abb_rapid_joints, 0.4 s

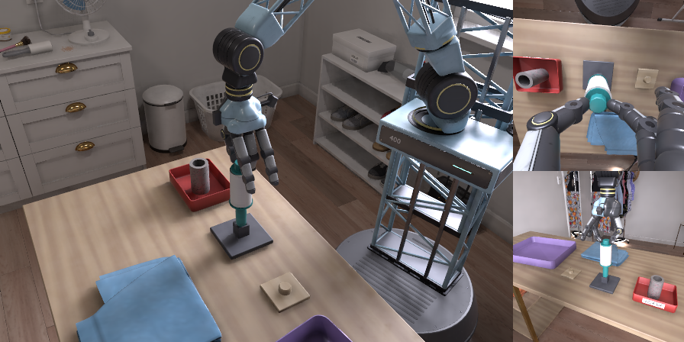R joints 43 25 29 104 -14 55 -84, 646 -212 257, -1 1 -100, 24 97 1, 28, tips 0 -27 175, 30 103 173, 0 25 178, -30 100 175. Torso joints 471. Camera 1285 476 907, -58 -57 -59, -71 70 1
MoveAbsJ [43.0,24.9,29.1,104.4,-13.9,54.8,-84.2], vmax, fine, tool0;
g_MoveTo 28.2;
Set_thumb [0.0,-26.6,175.2];
Set_index [30.3,103.0,173.0];
Set_middle [0.0,24.9,177.7];
Set_ring [-30.3,100.1,174.6];
Set_torso [471.5];

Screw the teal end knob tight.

MoveAbsJ [36.2,23.5,20.6,105.0,-10.1,53.5,-45.7], vmax, fine, tool0;
g_MoveTo 13.3;
Set_thumb [0.0,-12.7,170.7];
Set_index [30.3,101.5,173.9];
Set_middle [0.0,1.3,168.7];
Set_ring [-30.3,99.8,174.7];
